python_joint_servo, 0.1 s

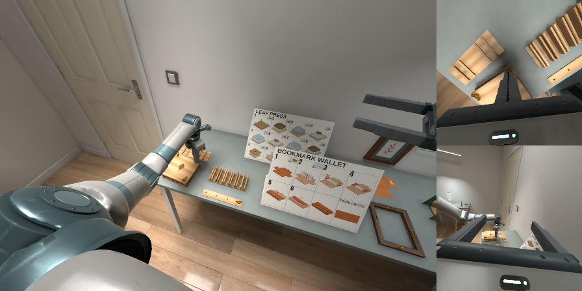R joints 47 16 -7 97 -83 82 -37, 659 -60 574, 11 99 -10, 99 -11 0, 128. L joints 30 32 -9 69 33 -98 157, 620 503 74, -1 -1 -100, -31 -95 1, 2. Torso joints 903. Base. Camera 126 45 832, 60 39 -70, 54 -84 0
right.servo_j([0.818, 0.284, -0.115, 1.689, -1.445, 1.440, -0.654])
right.gripper.move(0.128)
left.servo_j([0.525, 0.558, -0.150, 1.200, 0.568, -1.705, 2.748])
left.gripper.move(0.002)
torso.move(0.903)
base.move(0.000, 0.000, 0.000)

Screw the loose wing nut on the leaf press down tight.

left.servo_j([0.526, 0.582, -0.193, 1.209, 0.605, -1.686, 2.576])
left.gripper.move(0.000)
